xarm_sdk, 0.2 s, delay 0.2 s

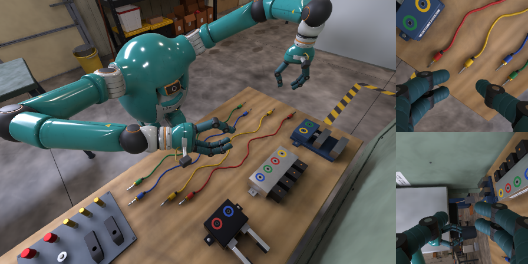R 604 -130 222, 58 80 -17, -6 -17 -98, 32, tips 0 -25 146, 12 23 147, -12 23 147. L 573 260 180, -3 -2 -100, -79 -61 3, 31, tips 0 25 146, 12 -23 147, -12 -23 147. Base. Camera 787 -375 586, -52 42 -75, 68 73 -6
right.set_servo_cartesian([603.7, -130.2, 221.8, -99.7, -3.0, -35.7])
right.set_gripper_position(213)
right.move_thumb(0.0, -25.4, 145.6)
right.move_index(11.5, 23.2, 146.7)
right.move_middle(-11.5, 23.2, 146.7)
left.set_servo_cartesian([573.3, 259.6, 180.2, 178.2, 0.1, -52.4])
left.set_gripper_position(212)
left.move_thumb(0.0, 25.4, 145.8)
left.move_index(11.5, -23.1, 146.6)
left.move_middle(-11.5, -23.1, 146.6)
base.move(0.0, 0.0, 0.0)

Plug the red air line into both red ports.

right.set_servo_cartesian([594.1, -149.7, 186.4, -116.1, -29.1, -7.7])
right.set_gripper_position(218)
right.move_thumb(0.0, -24.9, 145.6)
right.move_index(11.5, 24.0, 146.9)
right.move_middle(-11.5, 24.0, 146.9)
left.set_servo_cartesian([590.1, 270.1, 158.0, 178.9, 1.3, -64.8])
left.set_gripper_position(216)
left.move_thumb(0.0, 25.1, 145.8)
left.move_index(11.5, -23.5, 147.0)
left.move_middle(-11.5, -23.5, 147.0)
